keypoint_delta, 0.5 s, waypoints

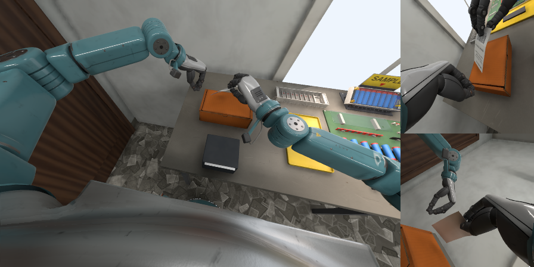R 111 317 366, -29 57 76, -34 -81 48, 0, tips 15 41 124, 21 53 125, 4 51 124. L -15 369 431, 0 100 0, -83 0 -55, 0, tips 15 -41 124, 21 -51 126, 4 -50 125. Base. Camera 1304, 0 86 51, 100 0 0

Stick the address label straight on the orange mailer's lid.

R559510566413501435405501425t500509497i500494498m500495498 L500500500t500497499i499503499m500501500 B500500500
